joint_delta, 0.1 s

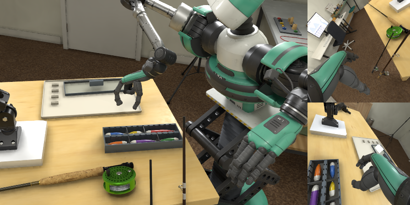R joints 135 42 -122 140 -116 91 -27, 435 -136 831, 18 15 -97, 63 -78 -1, 45, tips 15 17 124, 23 77 125, 6 77 125, -10 40 66, -22 39 59. L joints 100 117 -62 134 96 -71 20, 387 400 967, -1 1 -100, -100 0 1, 96, tips 15 12 123, 21 -106 124, 4 -106 125, -13 -107 122, -28 -104 102. Torso joints 141. Base. Camera 867 733 1428, -45 -73 -52, -87 48 9

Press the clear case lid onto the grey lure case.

R528578461498517528478495t500502500i500497500m500496499r500500501l500500500 L501500501500500499500500 B500500500
